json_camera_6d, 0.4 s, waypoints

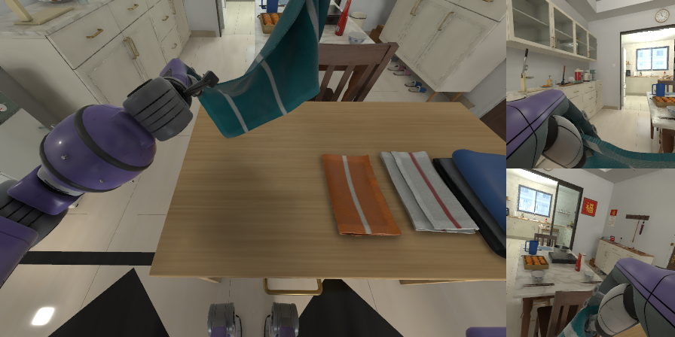R 118 -324 283, -12 8 99, 61 -78 14, 0, tips 10 40 124, 22 49 125, 5 54 126, -13 47 122. L -130 -204 445, 28 -12 95, 57 82 -6, 0, tips 12 -51 119, 23 -56 125, 5 -60 125, -12 -52 122. Base. Head 0 54. Camera 1214, 0 -58 -81
{"right": {"position": [0.118, -0.324, 0.283], "rotation": [-0.785, -0.618, -0.049, 0.608, -0.782, 0.138], "gripper": 0.000, "thumb": [0.010, 0.040, 0.124], "index": [0.022, 0.049, 0.125], "middle": [0.005, 0.054, 0.126], "ring": [-0.013, 0.047, 0.122]}, "left": {"position": [-0.130, -0.204, 0.445], "rotation": [0.773, -0.560, -0.297, 0.570, 0.819, -0.059], "gripper": 0.000, "thumb": [0.012, -0.051, 0.119], "index": [0.023, -0.056, 0.125], "middle": [0.005, -0.060, 0.125], "ring": [-0.012, -0.052, 0.122]}, "base": [0.000, 0.000, 0.000], "head": [0.000, 0.951]}

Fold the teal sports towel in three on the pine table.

{"right": {"position": [0.141, -0.302, 0.310], "rotation": [-0.911, -0.409, -0.049, 0.395, -0.902, 0.175], "gripper": 0.000, "thumb": [0.022, 0.086, 0.097], "index": [0.018, 0.024, 0.111], "middle": [0.005, 0.038, 0.117], "ring": [-0.013, 0.047, 0.121]}, "left": {"position": [-0.148, -0.215, 0.428], "rotation": [0.901, -0.372, -0.222, 0.357, 0.928, -0.107], "gripper": 0.000, "thumb": [0.020, -0.077, 0.102], "index": [0.019, -0.032, 0.113], "middle": [0.005, -0.046, 0.119], "ring": [-0.012, -0.052, 0.122]}, "base": [0.000, 0.000, 0.000], "head": [-0.001, 0.951]}
